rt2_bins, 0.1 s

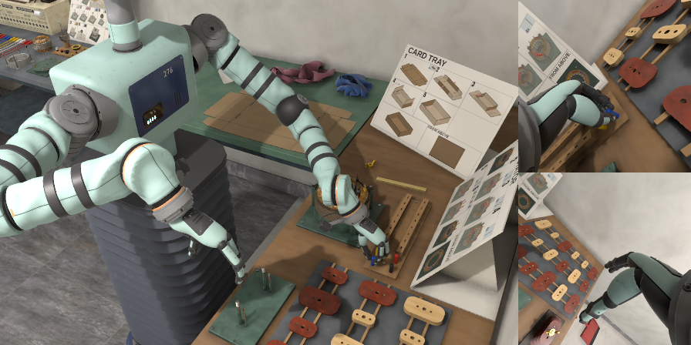R 457 -325 1165, 0 0 -100, 100 0 0, 81, tips 13 -10 103, 18 89 104, 3 90 105. L 589 98 833, 7 0 -100, -100 1 -7, 3, tips 13 -31 105, 20 -47 105, 5 -46 105. Base. Camera 835 -728 1765, -45 65 -61, 85 52 -7

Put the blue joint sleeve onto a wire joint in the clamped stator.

0 128 128 128 128 128 128 0 128 128 128 128 128 128 128 128 128 128 128 133 128 128 128 255 128 127 128 128 128 128 128 129 128 128 128 128
